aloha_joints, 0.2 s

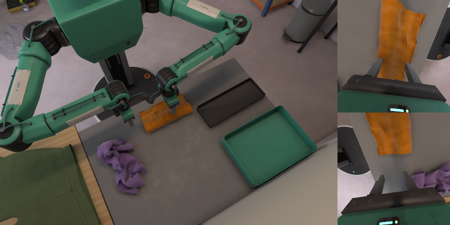R joints 87 34 -91 124 83 -90 2, 451 -88 842, 6 -1 -100, 100 -4 6, 54. L joints 86 37 -92 121 81 -87 -8, 475 107 820, 6 0 -100, -100 3 -6, 66. Torso joints 515. Base. Camera 899 -113 1767, -38 19 -91, 49 87 -2
[1.494, 0.641, -1.613, 2.106, 1.412, -1.520, -0.132, 0.60, 1.523, 0.589, -1.586, 2.156, 1.454, -1.569, 0.039, 0.49, 0.515, 0.000, 0.000, 0.000]

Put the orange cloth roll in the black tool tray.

[1.503, 0.583, -1.614, 1.998, 1.474, -1.516, -0.184, 0.60, 1.529, 0.682, -1.571, 2.124, 1.525, -1.578, -0.087, 0.49, 0.515, 0.000, 0.000, 0.001]
